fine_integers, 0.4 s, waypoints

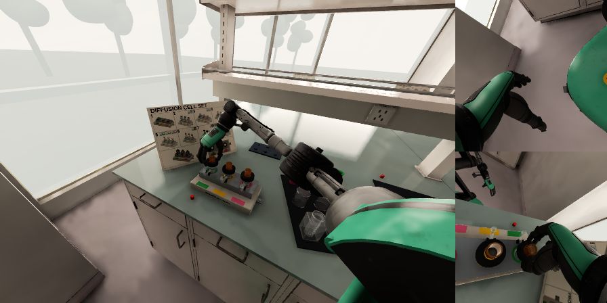R 582 -279 965, 0 -1 -100, 0 100 -1, 47, tips 14 14 125, 24 77 125, 7 76 126, -10 40 66, -21 39 59. L 131 313 418, -13 16 -98, -99 7 14, 96, tips 15 12 123, 21 -106 124, 4 -106 125, -13 -107 122, -28 -104 102. Base. Head -32 28. Camera 122 -48 1343, 70 -47 -54, -53 -85 5
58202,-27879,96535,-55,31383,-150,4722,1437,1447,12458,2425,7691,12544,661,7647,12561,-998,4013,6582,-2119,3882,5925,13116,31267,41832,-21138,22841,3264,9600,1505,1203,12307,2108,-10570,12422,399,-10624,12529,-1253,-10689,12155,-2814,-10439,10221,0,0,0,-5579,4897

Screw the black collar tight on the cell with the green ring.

58123,-27840,96559,13596,28319,-91,2917,1717,4440,11735,2282,6152,12223,541,6187,12114,-996,4016,6097,-2019,3882,5625,13083,31228,41881,-21134,22833,3264,9600,1501,1201,12308,2111,-10566,12423,400,-10620,12530,-1255,-10689,12155,-2816,-10437,10223,-3,-5,2,-5578,4897
